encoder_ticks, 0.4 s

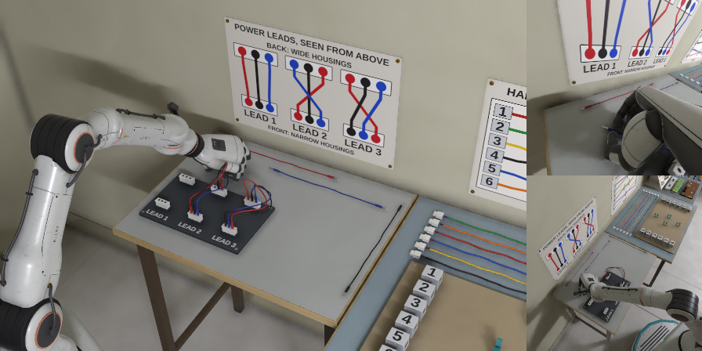R joints -27 35 93 -65 27 108, 756 307 783, 20 34 -92, 86 -51 0, 4, tips 24 48 155, 25 86 157, 9 61 105, -14 57 94, -30 55 85. Torso joints 380. Base. Camera -66 -1007 2030, 45 62 -64, 78 -62 -6
1736,2447,3105,1306,2360,3271,4,24,48,155,25,86,157,9,61,105,-14,57,94,-30,55,85,380,0,0,2048

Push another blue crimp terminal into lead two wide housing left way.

1736,2452,3106,1293,2357,3289,5,24,48,155,25,85,157,9,62,105,-14,57,94,-30,55,85,380,0,0,2048
